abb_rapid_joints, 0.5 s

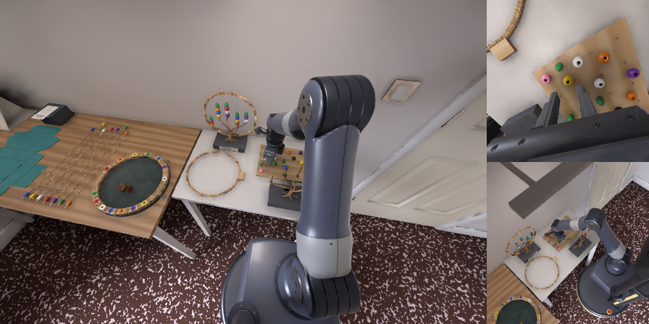R joints -17 45 85 0 50 120, 512 141 69, 0 0 -100, 98 -22 0, 32. Torso joints 498. Base. Camera 14 169 714, 58 12 -81, 20 -98 0
MoveAbsJ [-17.3,44.9,85.2,-0.1,50.0,119.8], vmax, fine, tool0;
g_MoveTo 31.7;
Set_torso [497.9];
Set_base [0.0,0.0,0.0];

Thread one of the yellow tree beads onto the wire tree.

MoveAbsJ [-18.0,46.6,83.4,-0.1,50.3,122.6], vmax, fine, tool0;
Set_base [0.0,-0.1,0.0];
